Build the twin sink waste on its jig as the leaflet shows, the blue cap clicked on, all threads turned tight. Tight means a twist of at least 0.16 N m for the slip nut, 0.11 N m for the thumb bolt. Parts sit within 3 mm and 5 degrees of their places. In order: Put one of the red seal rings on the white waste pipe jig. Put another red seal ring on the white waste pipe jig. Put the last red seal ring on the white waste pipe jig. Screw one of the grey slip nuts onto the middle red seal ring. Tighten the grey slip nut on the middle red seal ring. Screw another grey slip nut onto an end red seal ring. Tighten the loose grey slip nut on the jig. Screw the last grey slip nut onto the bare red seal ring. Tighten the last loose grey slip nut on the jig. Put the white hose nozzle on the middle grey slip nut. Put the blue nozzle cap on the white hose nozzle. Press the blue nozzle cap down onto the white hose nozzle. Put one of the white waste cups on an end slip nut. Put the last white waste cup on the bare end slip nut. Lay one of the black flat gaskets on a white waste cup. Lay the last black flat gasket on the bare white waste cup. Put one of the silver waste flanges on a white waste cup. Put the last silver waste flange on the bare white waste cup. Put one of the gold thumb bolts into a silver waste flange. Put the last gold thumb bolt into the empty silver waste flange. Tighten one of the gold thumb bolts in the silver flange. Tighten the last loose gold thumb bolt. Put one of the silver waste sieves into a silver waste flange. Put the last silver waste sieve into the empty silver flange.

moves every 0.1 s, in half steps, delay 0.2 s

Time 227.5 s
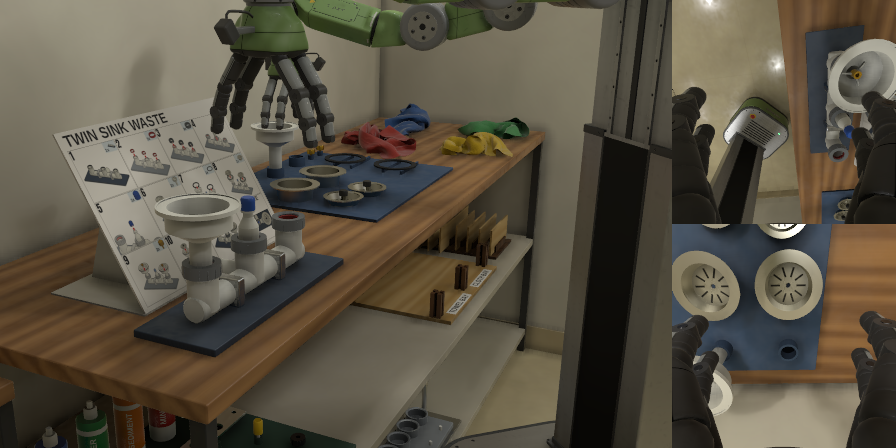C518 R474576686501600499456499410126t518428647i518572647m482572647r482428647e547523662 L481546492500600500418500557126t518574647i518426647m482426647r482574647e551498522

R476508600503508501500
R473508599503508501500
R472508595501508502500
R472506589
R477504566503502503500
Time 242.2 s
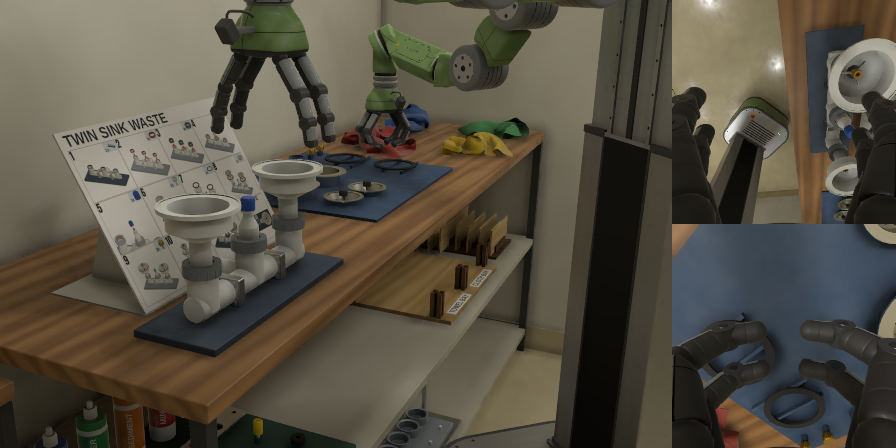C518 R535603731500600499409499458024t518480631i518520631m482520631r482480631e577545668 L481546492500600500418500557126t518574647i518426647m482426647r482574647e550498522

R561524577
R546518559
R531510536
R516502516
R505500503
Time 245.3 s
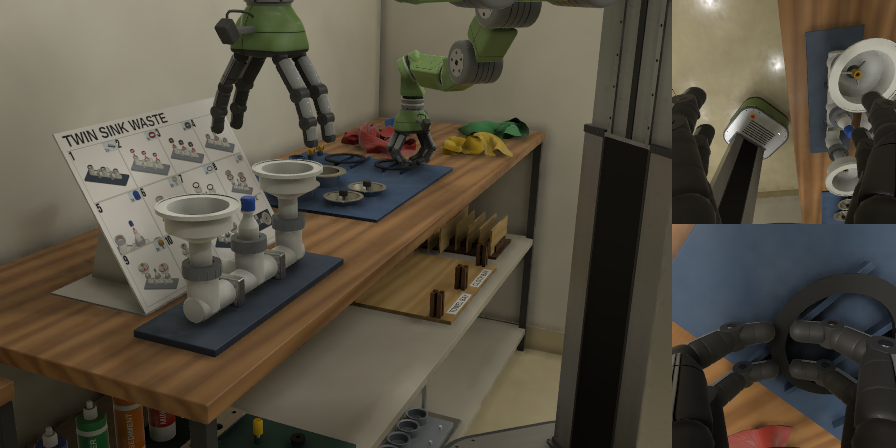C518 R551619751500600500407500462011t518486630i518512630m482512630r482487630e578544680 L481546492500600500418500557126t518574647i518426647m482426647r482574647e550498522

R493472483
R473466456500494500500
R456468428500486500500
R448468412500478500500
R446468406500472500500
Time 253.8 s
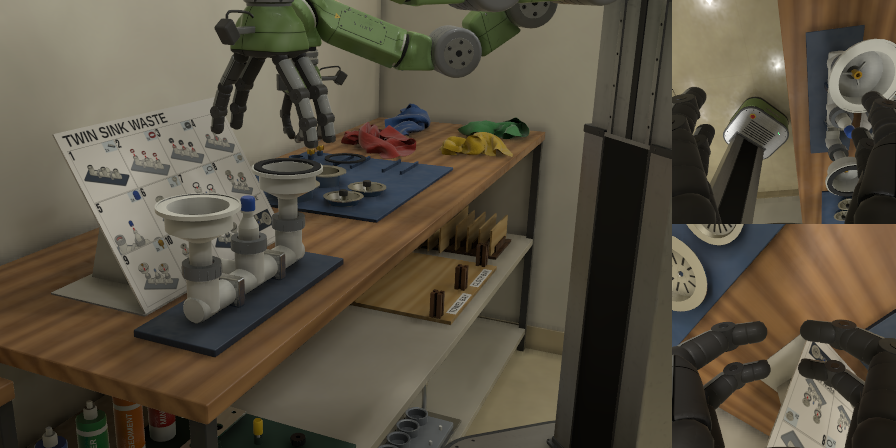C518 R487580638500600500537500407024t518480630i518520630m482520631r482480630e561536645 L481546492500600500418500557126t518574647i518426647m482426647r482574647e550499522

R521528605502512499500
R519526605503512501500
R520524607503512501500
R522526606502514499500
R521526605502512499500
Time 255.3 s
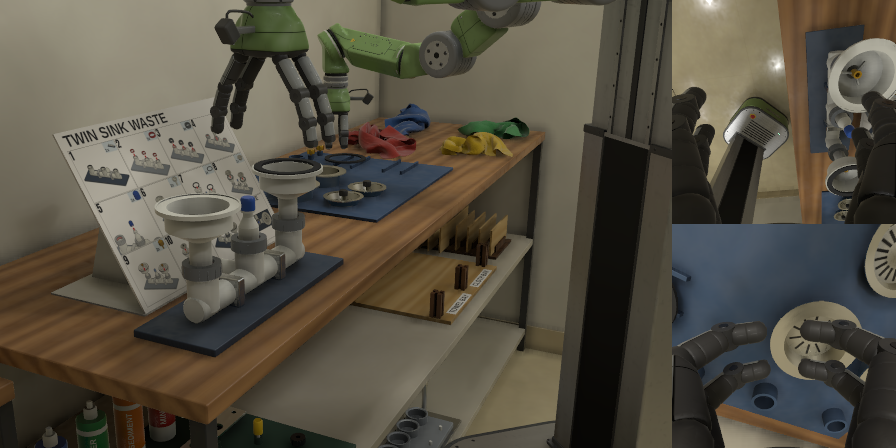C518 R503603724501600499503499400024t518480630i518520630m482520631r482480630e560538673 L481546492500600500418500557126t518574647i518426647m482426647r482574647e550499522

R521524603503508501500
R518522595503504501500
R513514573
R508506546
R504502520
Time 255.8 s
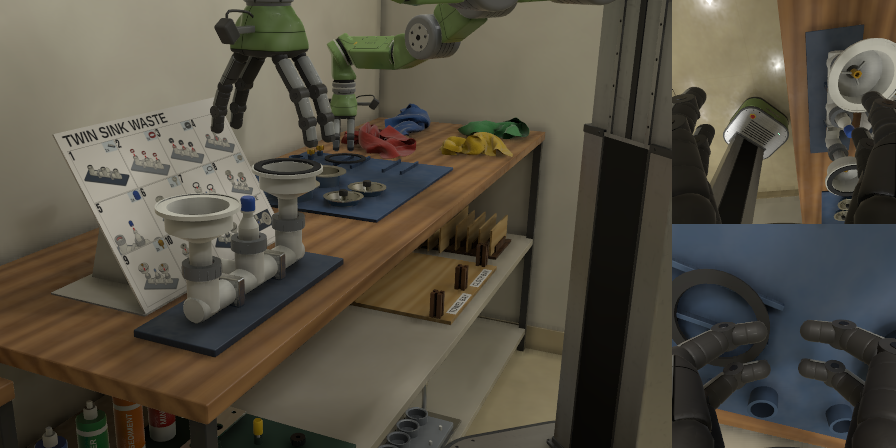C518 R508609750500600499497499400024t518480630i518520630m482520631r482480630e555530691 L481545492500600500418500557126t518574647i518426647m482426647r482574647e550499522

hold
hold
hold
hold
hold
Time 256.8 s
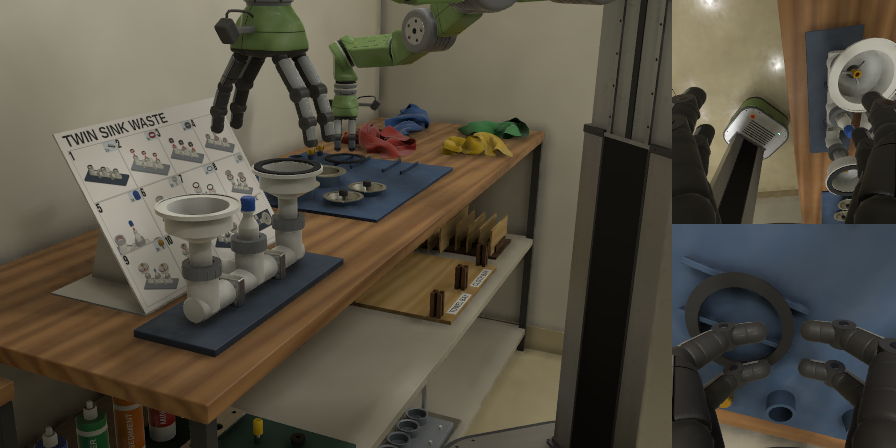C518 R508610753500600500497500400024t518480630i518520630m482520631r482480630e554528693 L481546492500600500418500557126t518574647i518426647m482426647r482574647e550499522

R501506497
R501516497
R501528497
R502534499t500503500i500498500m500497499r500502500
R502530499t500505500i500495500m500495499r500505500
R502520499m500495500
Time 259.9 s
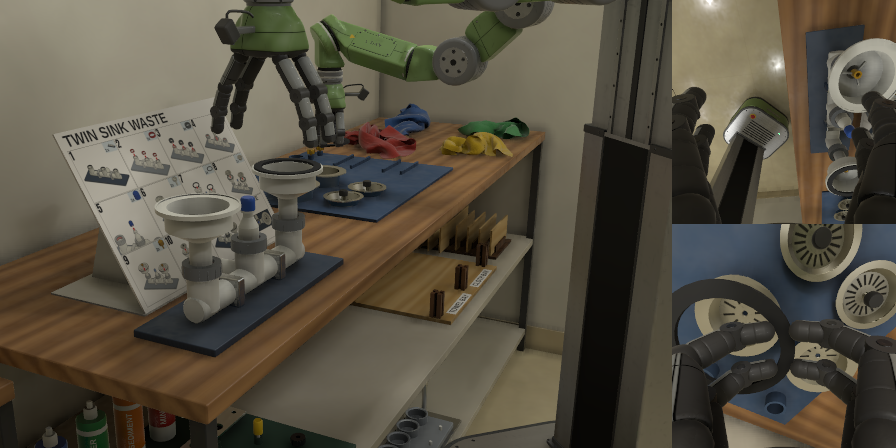C518 R497593688500600501517501402010t518486630i518512630m482513631r482486631e568541656 L481546492500600500418500557126t518574647i518426647m482426647r482574647e550499522

R484462394497490499500
R485464396498488501500
R485462396498488501500
R484462394497488499500
R484462394498488501500
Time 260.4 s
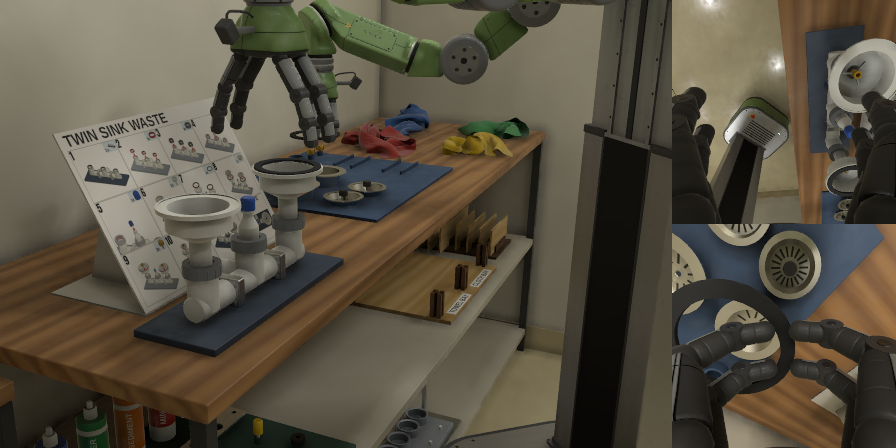C518 R492583659500600501528501404010t518486630i518512630m482513631r482486631e566539649 L481546492500600500418500557126t518574647i518426647m482426647r482574647e550499522

R483462396498490501500
R483464396498490501500
R485466396498488501500
R485470396498488501500
R484472394498490501500
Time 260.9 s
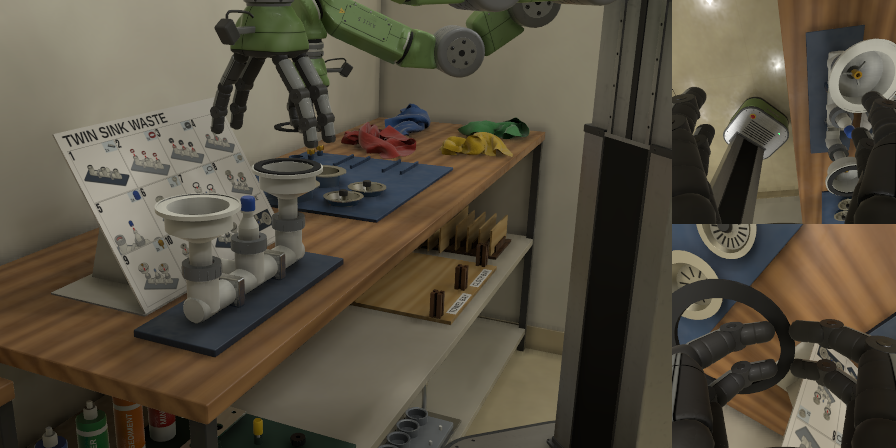C518 R487573631500600500537501407010t518486630i518512630m482513631r482486631e559534641 L481546492500600500418500557126t518574647i518426647m482426647r482574647e550499522

R484480394500488500500
R486490399500488500500
R490494423498492501500
R495496453498496501500
R500498479
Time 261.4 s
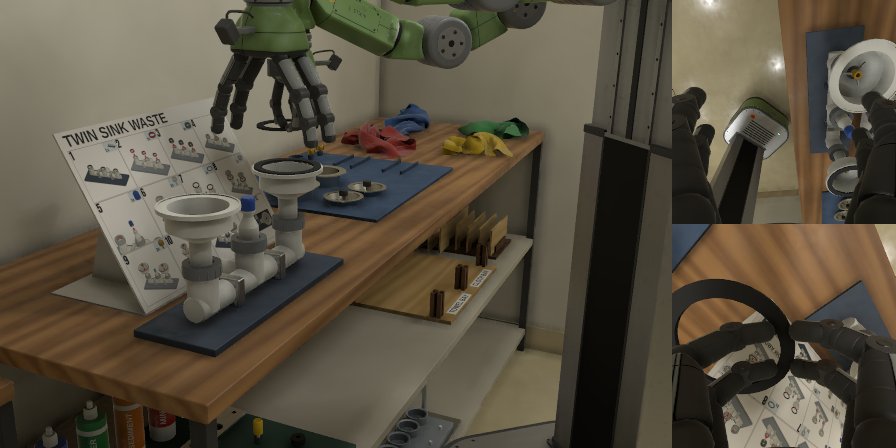C518 R482569602500600501547501412010t518486630i518512630m482513631r482486631e550529630 L481546492500600500418500557126t518574647i518426647m482426647r482574647e550499522

hold
hold
R501498504498500501500m500495498r500507496
hold
hold
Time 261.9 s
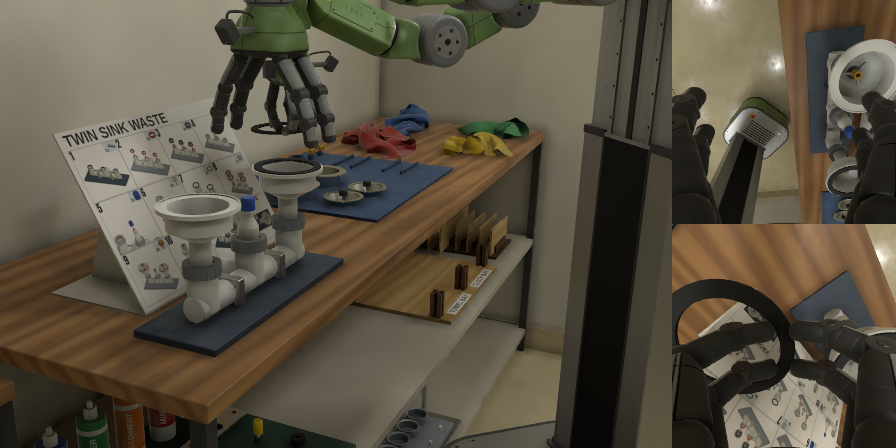C518 R482568598500600500548500412010t518486630i518512630m482513631r482486631e549529629 L481546492500600500418500557126t518574647i518426647m482426647r482574647e551499522

hold
hold
R503498503
R502498506
hold
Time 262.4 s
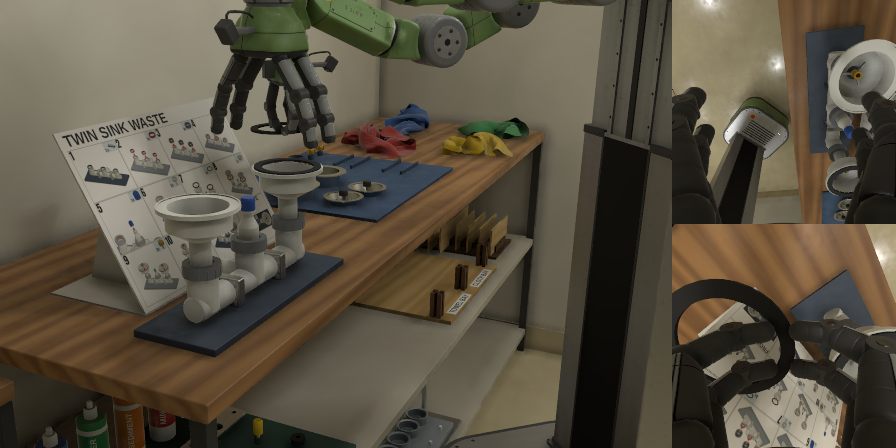C518 R482569598500600500548500412010t518486630i518512630m482513631r482486631e549529629 L481546492500600500418500557126t518574647i518426647m482426647r482574647e550499522

hold
R503498501
hold
B501502500
Rm500496498r500508495 B506510500
B513522500
B520533500
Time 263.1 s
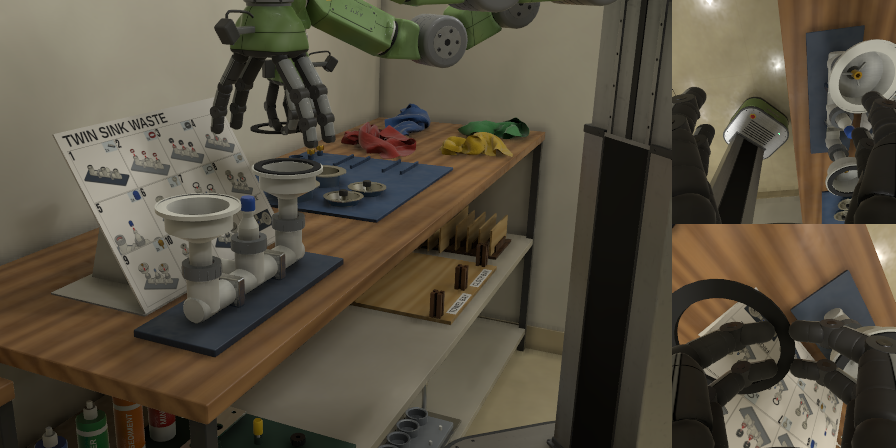C518 R481568598500600499548500412010t518486630i518512630m482513631r482486631e549529627 L481545491500600500417500556126t518574647i518426647m482426647r482574647e550499520

B525542500
B529549500
B531553500
B532554500
B531552500
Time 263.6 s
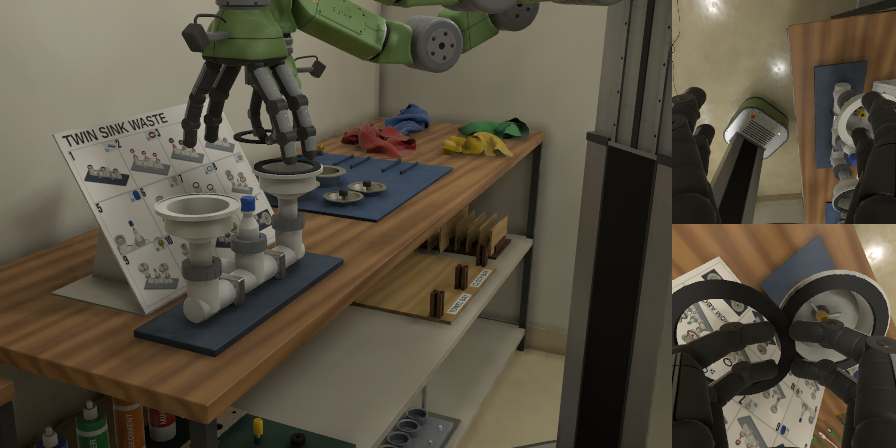C518 R474569570500600500548500412010t518486630i518512630m482513631r482486631e542529601 L474546463500600500417500556126t518574647i518426647m482426647r482574647e544499494

B529548500
B525542500
B520534500
B514524500
B508513500
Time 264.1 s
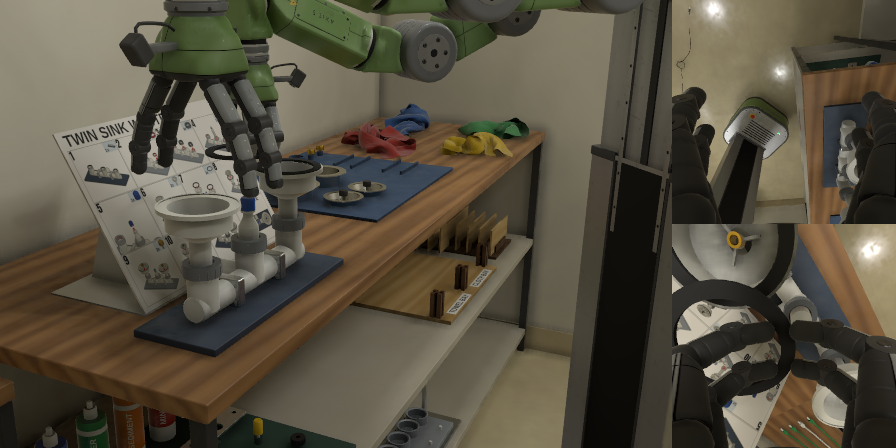C518 R468569542500600500548500412010t518486630i518512630m482513631r482486631e536529573 L467546435500600501418500557126t518574647i518426647m482426647r482574647e537499467

hold
hold
hold
hold
hold
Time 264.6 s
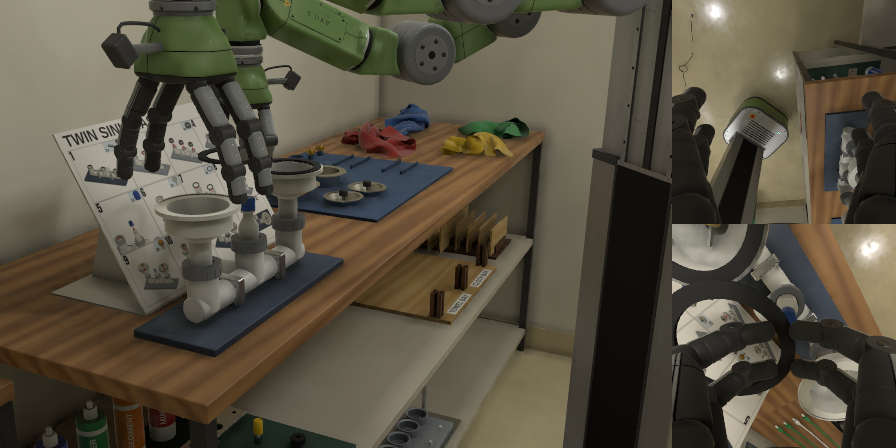C518 R467568540500600500548500412010t518486630i518512630m482513631r482486631e535529570 L466545433500600500418500557126t518574647i518426647m482426647r482574647e536499463

hold
hold
hold
hold
hold
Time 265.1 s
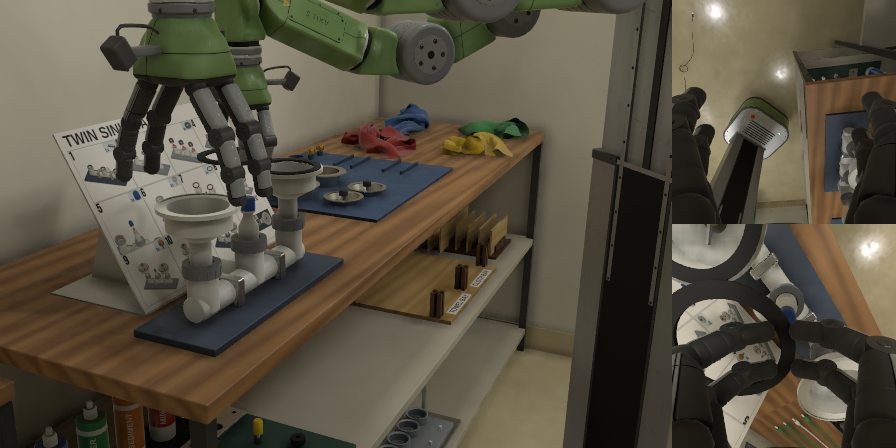C518 R467569538500600500548500412010t518486630i518512630m482513631r482486631e535529569 L466546432500600500418500557126t518574647i518426647m482426647r482574647e536499463

R501500489
R496502470500498500500
R489502440500496500500
R488504418500494500500
R486504406501492502500
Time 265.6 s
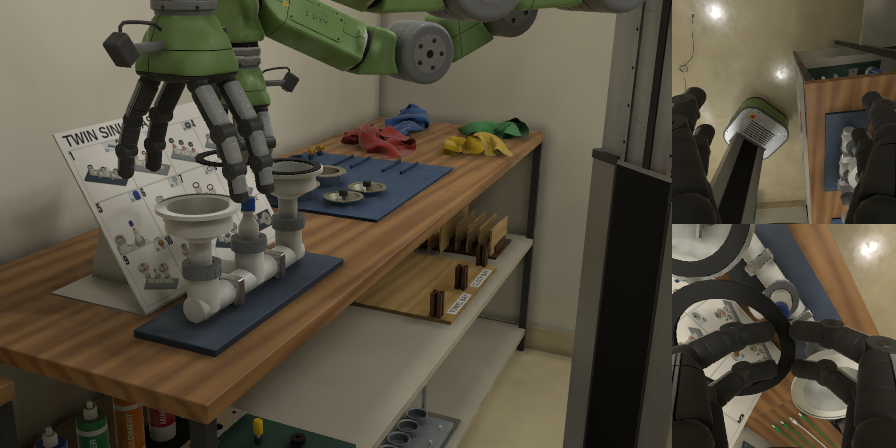C518 R466569532500600500549500413010t518486630i518512630m482513631r482486631e532528566 L466546433500600500418500557126t518574647i518426647m482426647r482574647e536499463

R486506404499492503500
R486504406498494501500
R489504413498494501500
R492502435
R495500459
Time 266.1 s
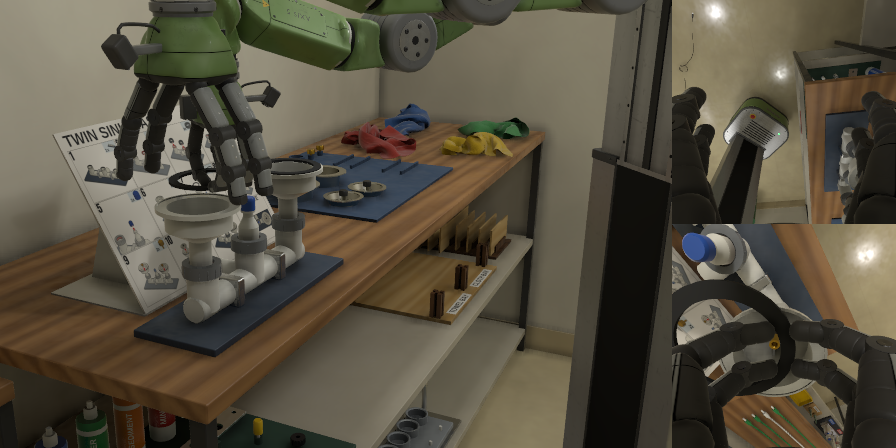C518 R461571507501600501555500416010t518486630i518512630m482513631r482486631e523520551 L466546432500600500418500557126t518574647i518426647m482426647r482574647e536499463

R498498482
hold
hold
hold
R503504503496498499500
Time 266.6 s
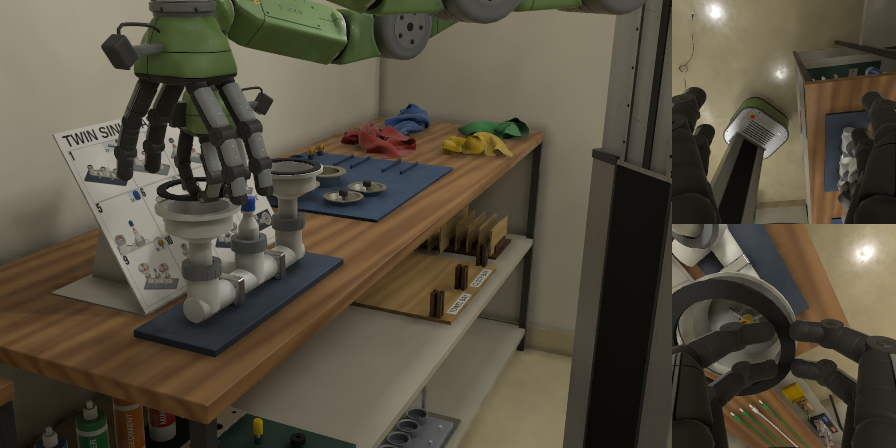C518 R460572501500600500555500417010t518486630i518512630m482513631r482486631e522517547 L466546432500600500418500557126t518574647i518426647m482426647r482574647e536499463

R504510501493498498500
R504514501493500498500
R503512501493500498500
R503512501
R503510503
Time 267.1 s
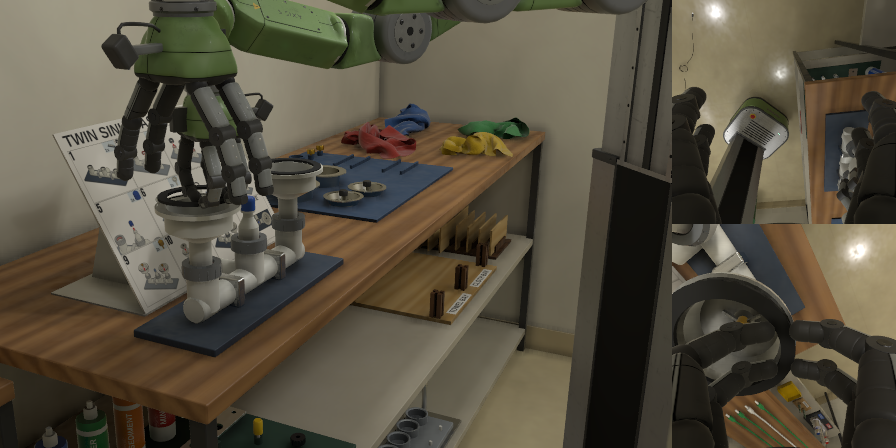C518 R460574500502600495556495417010t518486630i518512630m482513631r482486631e522519549 L466546432500600500418500557126t518574647i518426647m482426647r482574647e536499463

R502506506501500502500
R500502506503500501500
R499500504503500503500
R501502504503500503500t500502500i500496498m500497499r500506497
Rt500501500i500499499m500499500r500502499
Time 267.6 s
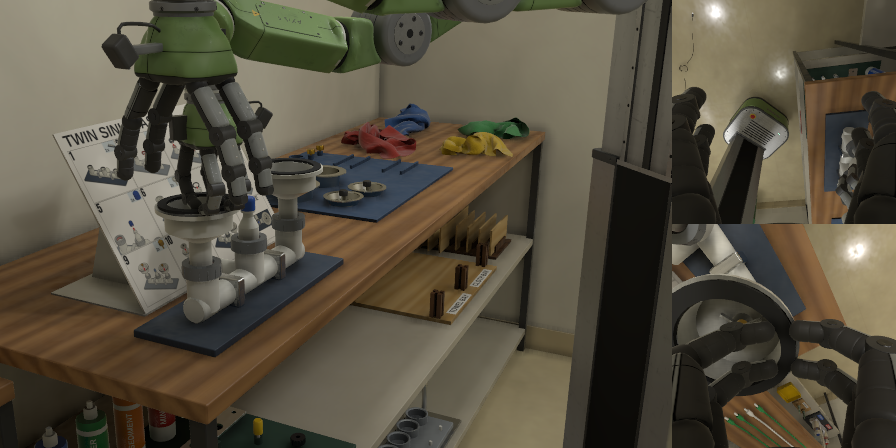C518 R460576501501600496556497417010t518486630i518512630m482513631r482487631e522519549 L466546432500600500418500557126t518574647i518426647m482426647r482574647e536499463

R503500503503500501500t500499500i500501500m500501500r500499500
Rt500498500i500502500r500498500
Rt500497500i500503500m500502500r500497500
Rt500497500i500503500m500503500r500497500
Rt500497500i500504500m500505500r500496500
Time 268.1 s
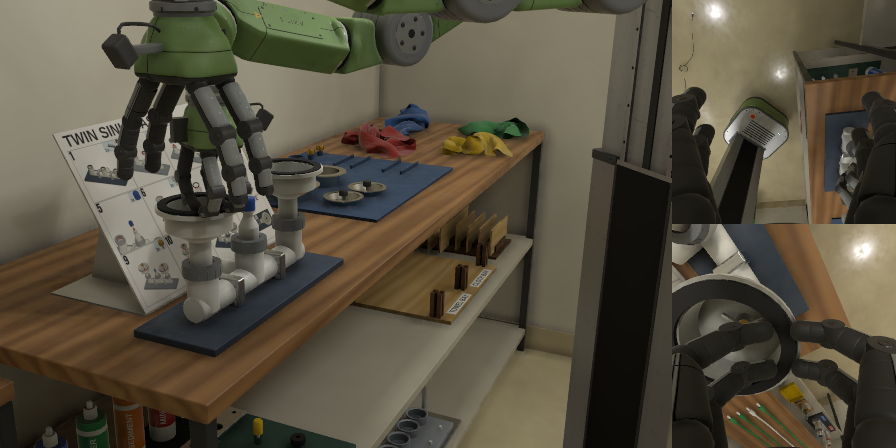C518 R460577501500600498556499417014t518484630i518514630m482514631r482485631e523519548 L466546432500600500418500557126t518574647i518426647m482426647r482574647e536499463

hold
hold
Rm500501500
hold
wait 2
R503482501
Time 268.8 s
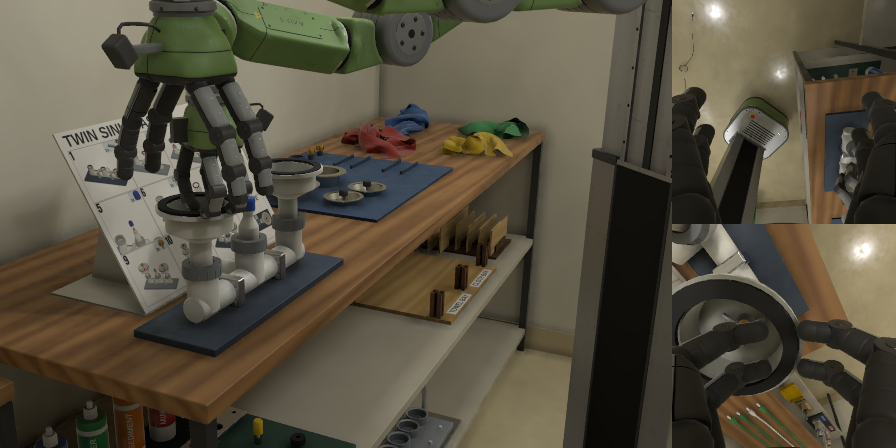C518 R460577501500600498556499417021t518481630i518518630m482519631r482481631e523520548 L466546432500600500418500557126t518574647i518426647m482426647r482574647e536499463

R504464507503500501500t500498500i500503500m500503500r500498500
R509454535503502501500t500492500i500509500m500508500r500492500
R518454568500504500500t500487501i500514500m500513500r500487500
R523462591500510500500t500486506i500517508m500517508r500483508
R524474606502516499500t500485512i500518515m500518515r500482515
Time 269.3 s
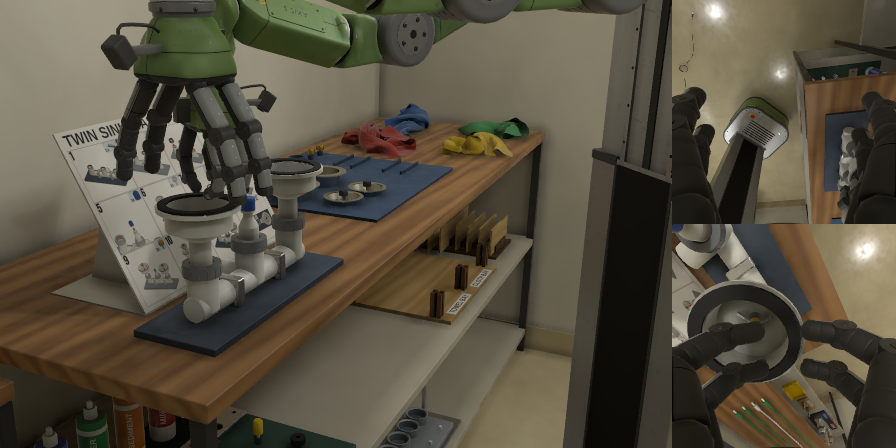C518 R462568507499600499555500416036t518474631i518525631m482525631r482475631e525521552 L466546432500600500418500557126t518574647i518426647m482426647r482574647e536499463

R525486610501518497500t500484514i500519514m500518514r500482514
R525492610501520497500t500483510i500517508m500517508r500483508
R523496608502522499500t500483504i500517502m500517502r500483502
R523498608502524499500t500483500i500517500m500517500r500483500
R523500610501524497500t500485499i500513500m500513500r500487500
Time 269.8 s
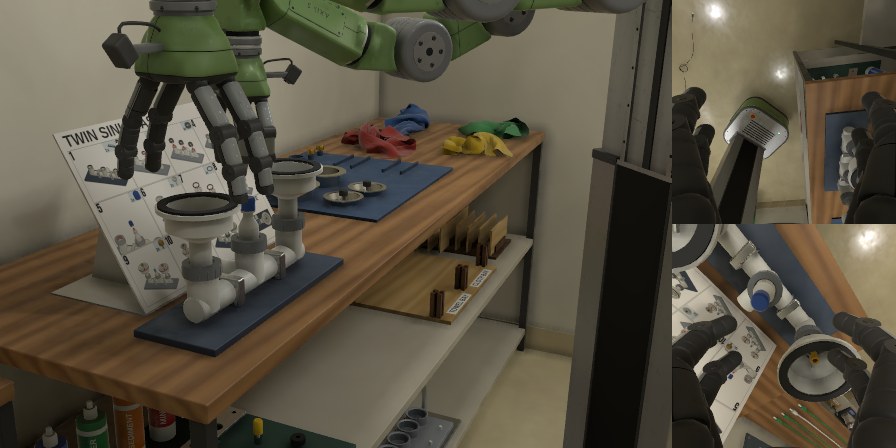C518 R468564535498600499540500408090t518448647i518554647m482554647r482446647e535528568 L466546432500600500418500557126t518574647i518426647m482426647r482574647e536499463

R523500610501524497500
R523500608501524497500
R521502609502524499500
R519500610502526499500
R519500611501526497500
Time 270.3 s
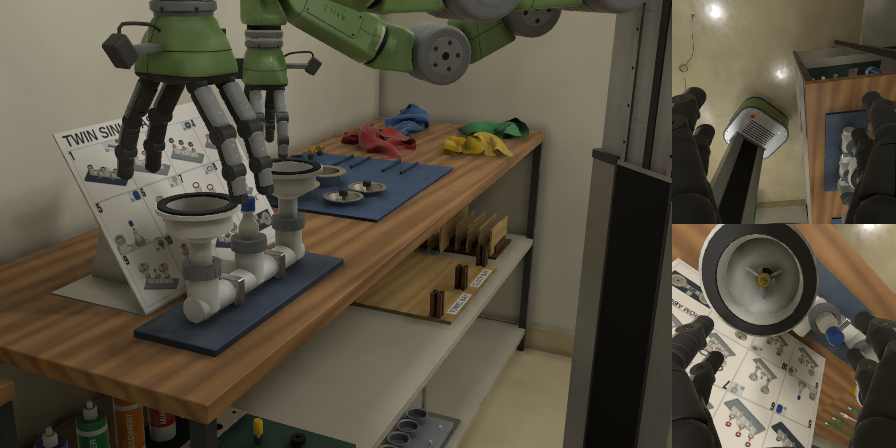C518 R474564564498600499518499402118t518433646i518567646m482567647r482433647e545531581 L466546432500600500418500557126t518574647i518426647m482426647r482574647e536499463

R519502610501526497500
R519506610502528499500
R518510608502528499500
R516514606502528499500
R516520606502530499500
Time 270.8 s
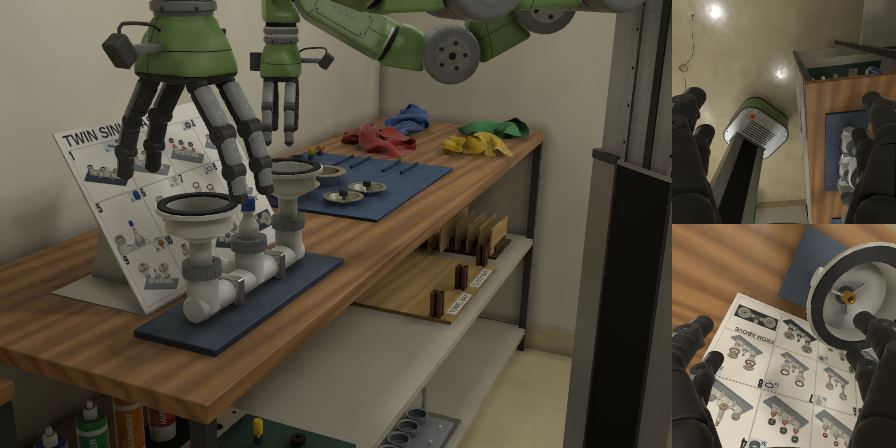C518 R478566593499600499493499400118t518433646i518567646m482567647r482433647e551532589 L466546432500600500418500557126t518574647i518426647m482426647r482574647e536499463

R513526605502530499500
R512532603502530499500
R510534602502530499500
R507538601502530499500
R507542599502532499500
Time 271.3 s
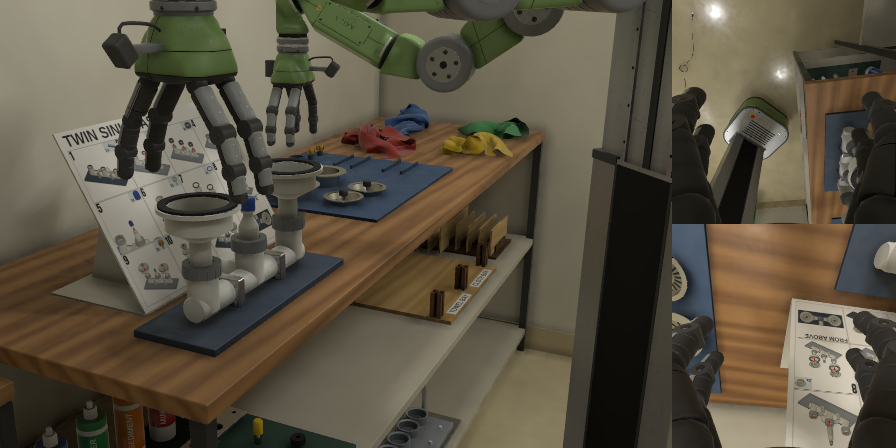C518 R482573621499600499466499406118t518433646i518567646m482567647r482433647e550537597 L466546432500600500418500557126t518574647i518426647m482426647r482574647e536499463

R506544597502532499500
R504548596503532501500
R501550592503534501500
R498552591503536501500
R496554592503536501500
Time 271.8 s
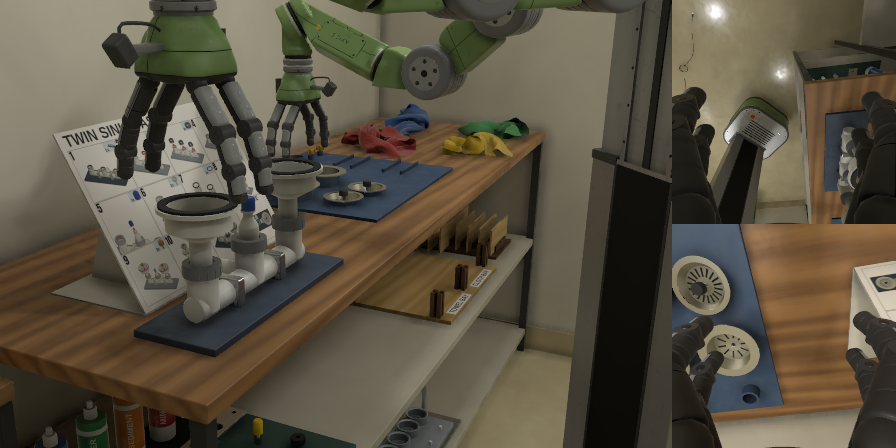C518 R482586648500600499439499421118t518433646i518567646m482567647r482433647e546541607 L466546433500600500418500557126t518574647i518426647m482426647r482574647e536499463

R495554590501536502500
R490552585501532502500
R488548580503526501500
R490536560503514501500
R491522537
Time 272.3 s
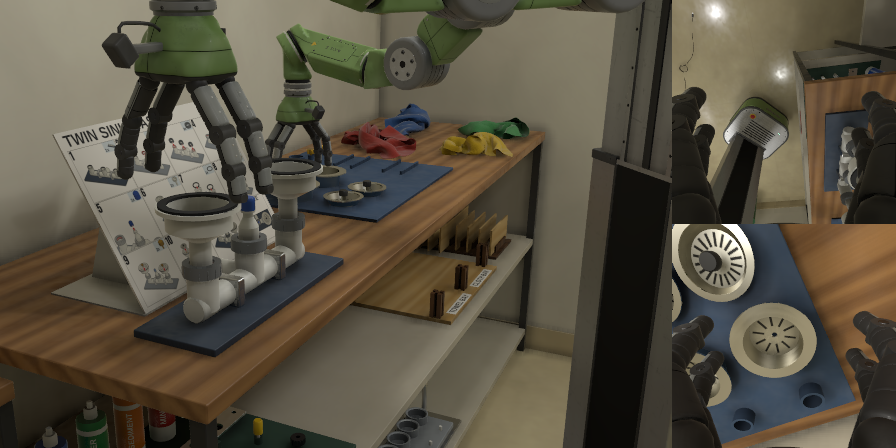C518 R480601672500600499418500443118t518433646i518567646m482567647r482433647e538536621 L466546433500600500418500557126t518574647i518426647m482426647r482574647e536499463

R494510515503500501500
hold
hold
R502496499
R502500499
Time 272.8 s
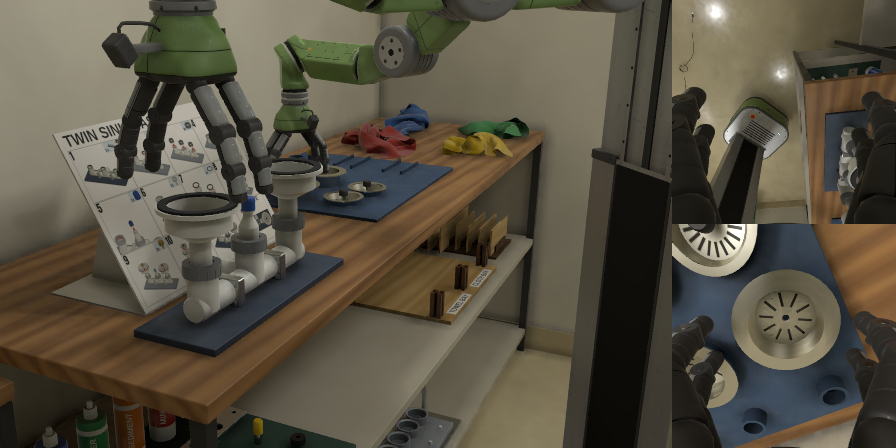C518 R479605677500600500417500444118t518433646i518567646m482567647r482433647e536534625 L466546433500600500418500557126t518574647i518426647m482426647r482574647e536499463

R499512498
R499526498t500506500i500497500m500498500r500502500
R499532498t500508500i500491500m500492500r500508500
R501530496i500494500m500489500r500511500
R501516497i500495500m500496500r500504500
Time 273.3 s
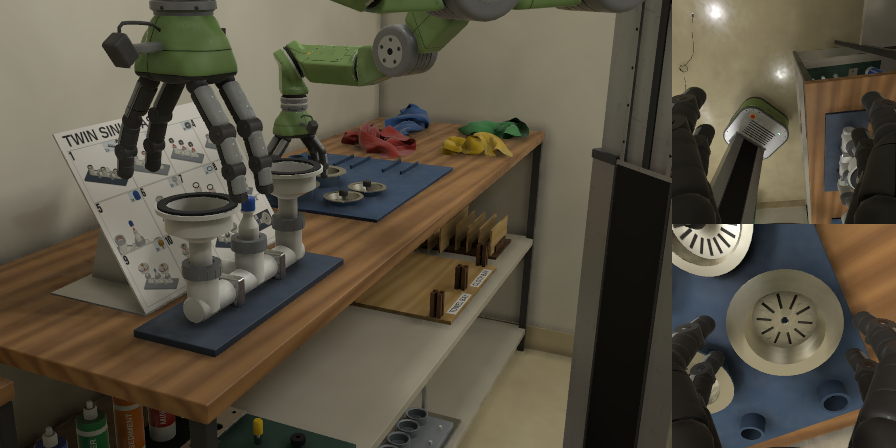C518 R478610677500600500417500444110t518438646i518563647m482564647r482436647e535533626 L466546433500600500418500557126t518574647i518426647m482426647r482574647e536499463

Rt500497501i500499501r500499500
Rt500501501i500493501m500495501r500505501
Rt500506502i500487502m500488502r500512502
R504498499t500508501i500486501m500487501r500514501
hold
Rm500489501r500513501
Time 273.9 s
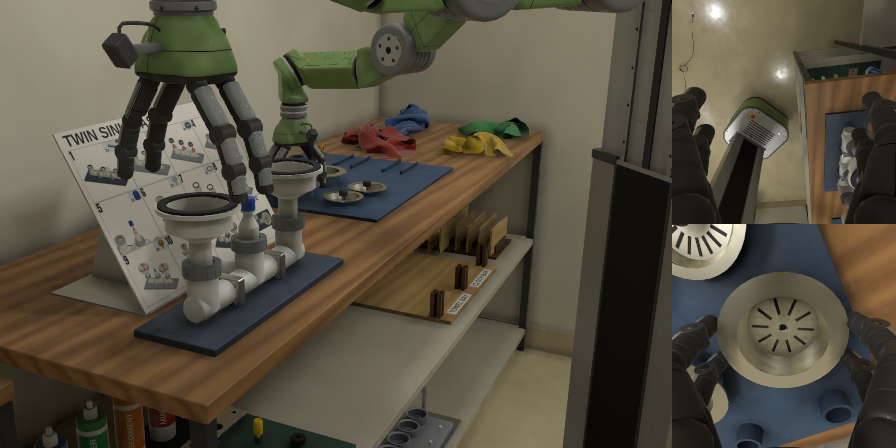C518 R478612677500600500417500444103t518439647i518558647m482558647r482441647e534533626 L466546433500600500418500557126t518574647i518426647m482426647r482574647e536499463

hold
hold
hold
R503496497
R503496495
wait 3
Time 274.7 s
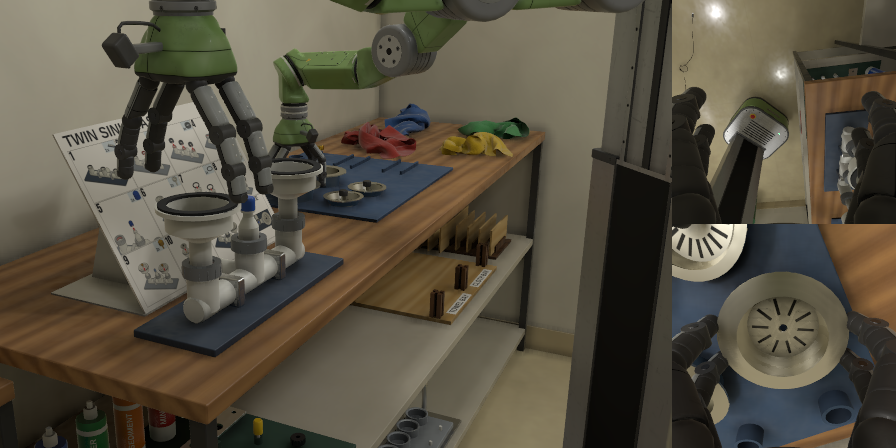C518 R478612676500600500417500444103t519439647i518558647m482557647r482441647e535533625 L466546433500600500418500557126t518574647i518426647m482426647r482574647e536499463

R504482492
R506466481
R512448454500494500500
R517438429500488500500
R521432415500484500500
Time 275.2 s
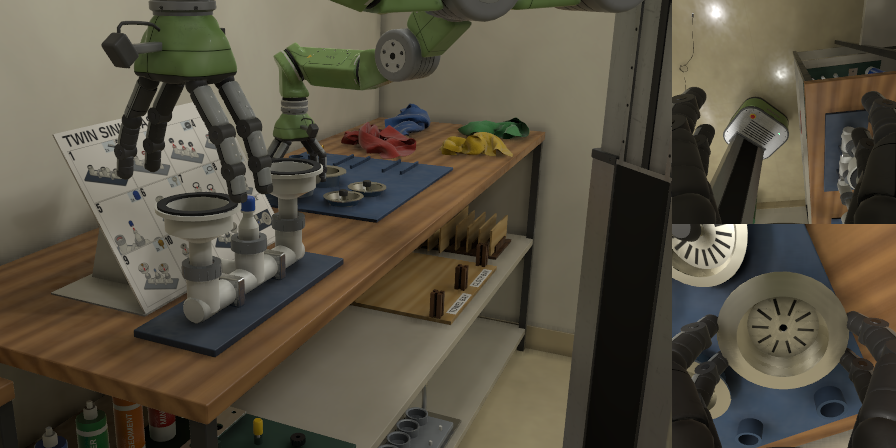C518 R479608674500600500417500444103t519439647i518558647m482557647r482441647e536535623 L466546433500600500418500557126t518574647i518426647m482426647r482574647e536499463

R519434410499478498500
R517436408497474499500
R514438407497472499500
R512438408499472498500
R512440406499472498500
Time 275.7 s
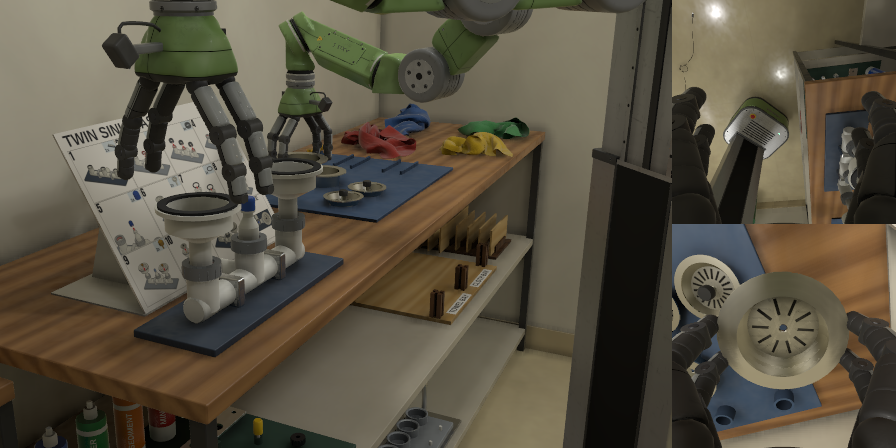C518 R484588648499600501431500427103t519439647i518558647m482557647r482441647e547543606 L466546432500600500418500557126t518574647i518426647m482426647r482574647e536499463

R508442403497472499500
R508444401497472499500
R505446399497470499500
R503450398497470499500
R499454399499470498500
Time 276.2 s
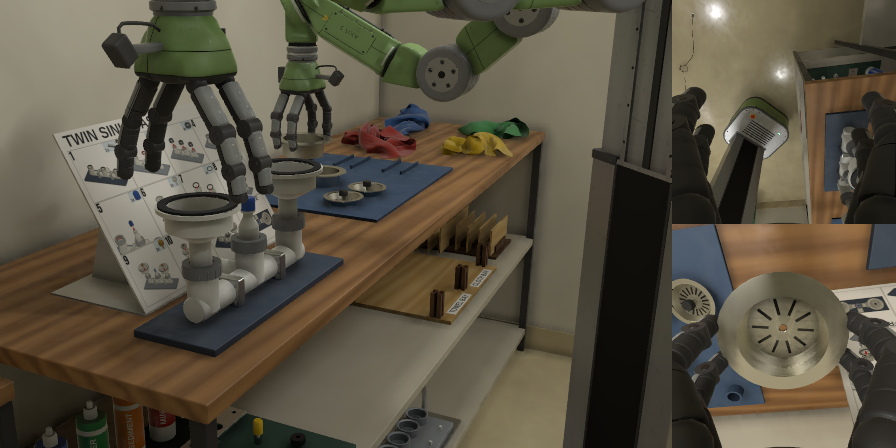C518 R485573622499600501453500412103t519439647i518558647m482557647r482441647e553539596 L466546432500600500418500557126t518574647i518426647m482426647r482574647e536499463

R496456398499468498500
R493460395497468499500
R493466393498468501500
R488472392498466501500
R484480392497466499500
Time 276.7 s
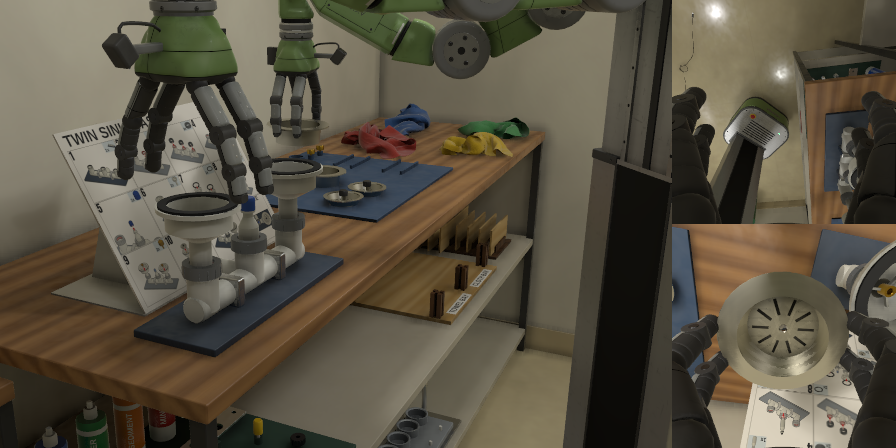C518 R483562594500600501480501402103t519439647i518558647m482557647r482441647e555528589 L466546432500600500418500557126t518574647i518426647m482426647r482574647e536499463

R480488393497468499500
R478492394498468501500
R476496392498466501500
R472498394498466501500
R468498395498466501500
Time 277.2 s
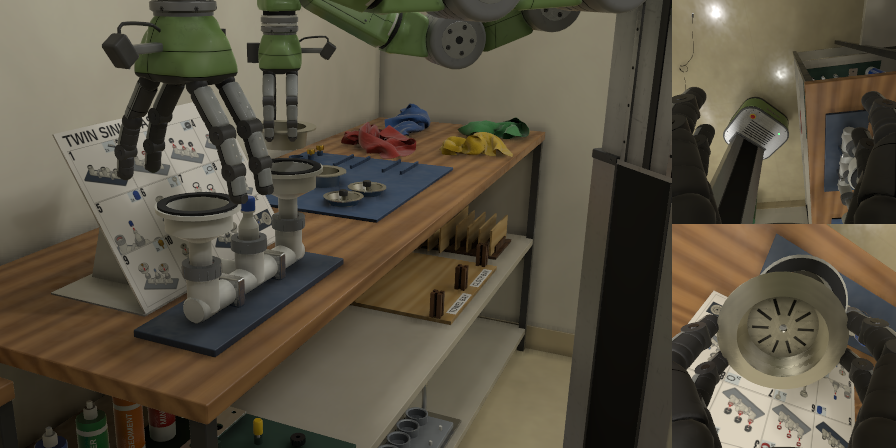C518 R477559564500600501511501401103t519439647i518558647m482557647r482441647e548524581 L466546432500600500418500557126t518574647i518426647m482426647r482574647e536499463

R464498396498468501500
R462498397499468503500
R460498397499468503500
R457498398498468501500
R453500402496470501500
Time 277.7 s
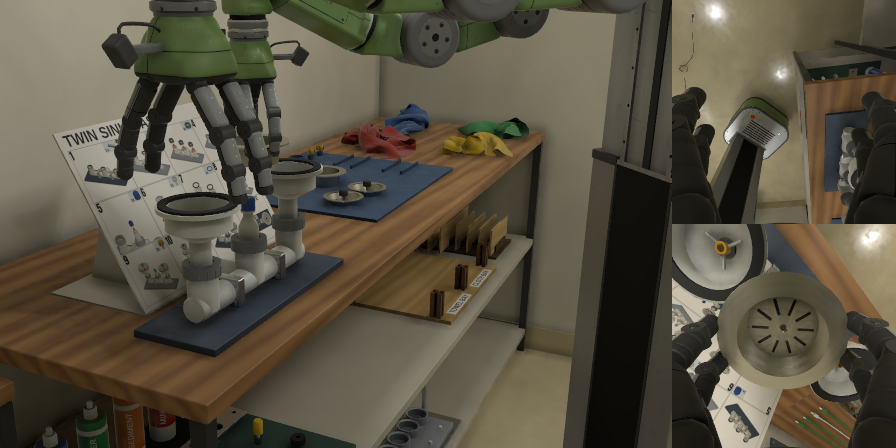C518 R467560536501600501541501409103t519439647i518558647m482557647r482441647e533522567 L466546432500600500418500557126t518574647i518426647m482426647r482574647e536499463

R452504404497478503500
R453508412499488503500
R464508434499494503500
R476504459
R489500485
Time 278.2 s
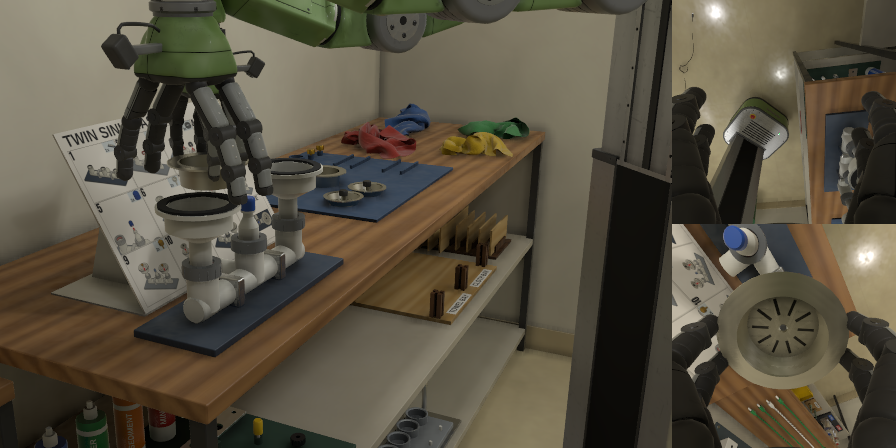C518 R455562511501600501556500417103t519439647i518558647m482557647r482441647e519513552 L466546432500600500418500557126t518574647i518426647m482426647r482574647e536499463

Re501458502
R502498506
hold
R501498504498500501500
hold
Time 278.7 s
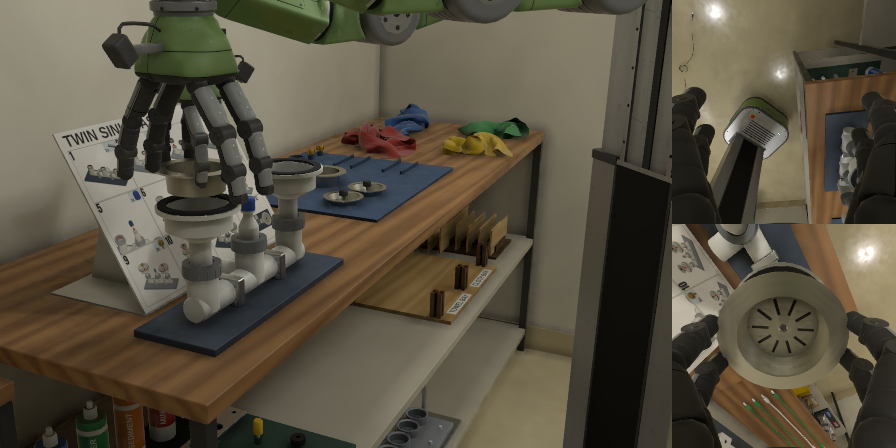C518 R453562509500600500556500417103t519439647i518558647m482557647r482441647e518512550 L466546432500600500418500557126t518574647i518426647m482426647r482574647e536499463

R503504503
R504516505
R504530505
R504540505
R503538503
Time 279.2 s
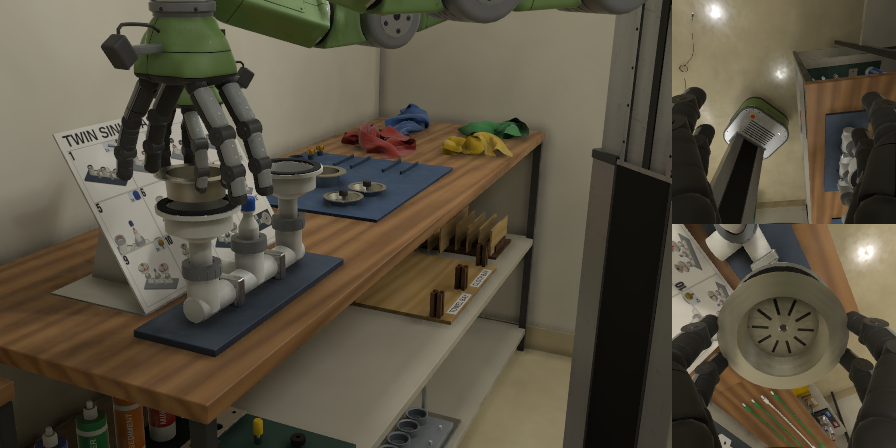C518 R453566509500600500556500417103t519439647i518558647m482557647r482441647e518514551 L466546432500600500418500557126t518574647i518426647m482426647r482574647e536499463

R503530503
R503518503t500503501i500494501m500495501r500507501
Rt499500500i500500501m500500501r500500501
Rt500499500i500501500m500501500r500499500
Rt500498500i500501500m500501500r500499500
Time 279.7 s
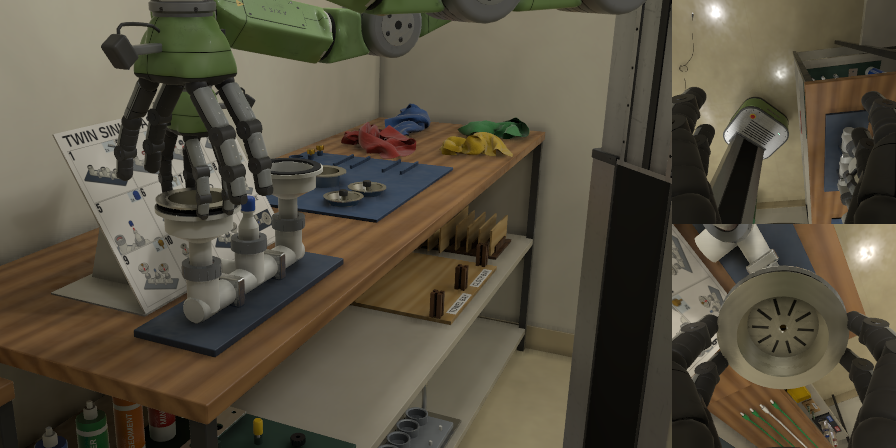C518 R453573509500600500556500417105t518438647i518559647m482559647r482440647e519517551 L466546432500600500418500557126t518574647i518426647m482426647r482574647e536499463

Rt500498500i500501500m500501500r500498500
Rt500497500i500502500m500502500r500497500
Rt500496500i500507500m500507500r500494500
Ri500508500m500508500r500496500
Rt500499500i500505500
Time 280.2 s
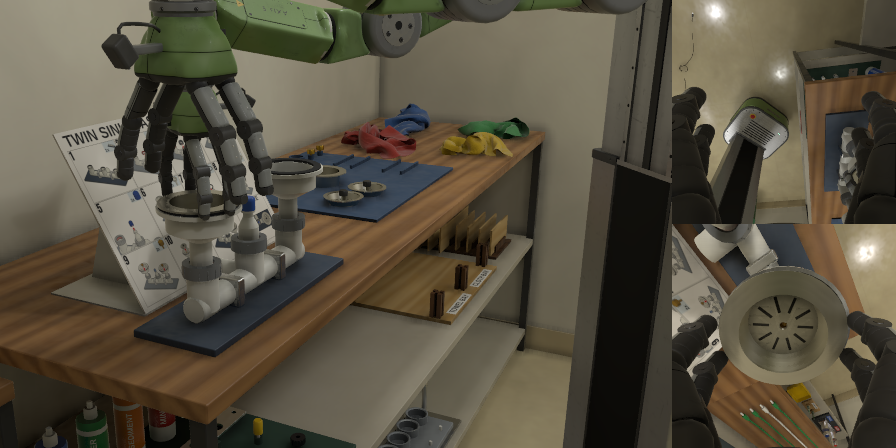C518 R453573510500600500556500417113t518434647i518563647m482563647r482436647e519517552 L466546432500600500418500557126t518574647i518426647m482426647r482574647e536499463

Ri500501500m500501500
Ri500499500
hold
Ri500499500
hold
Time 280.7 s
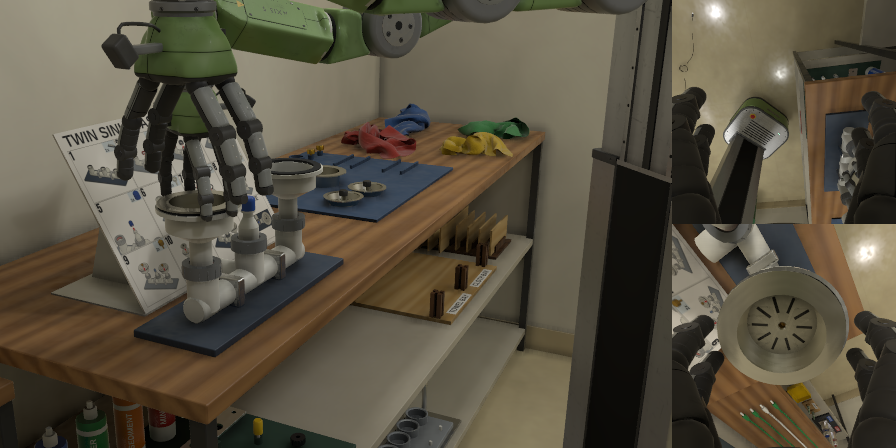C518 R453573510500600500556500417119t518433647i518567647m482567647r482433647e519517552 L466546432500600500418500557126t518574647i518426647m482426647r482574647e536499463

hold
hold
hold
R504498505
hold
hold
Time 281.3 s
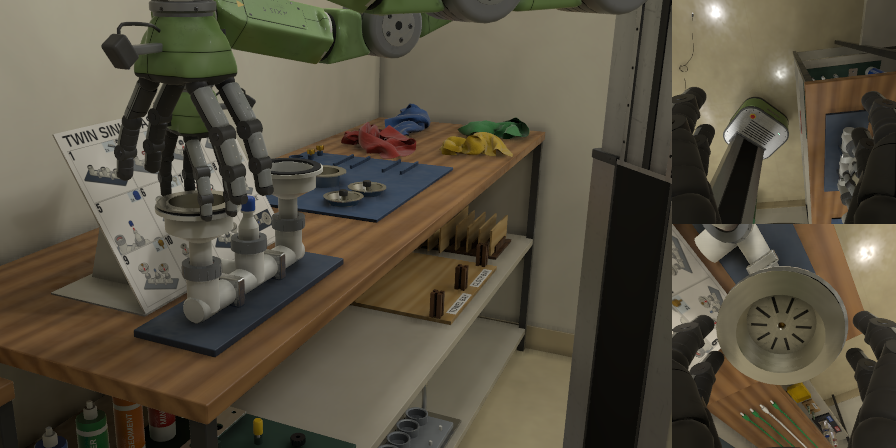C518 R453573510500600500556500417118t518433647i518567647m482567647r482433647e519517552 L466546432500600500418500557126t518574647i518426647m482426647r482574647e536499463

hold
R504486511
R506472525500502500500
R508466556500508500500
R513466586500516500500
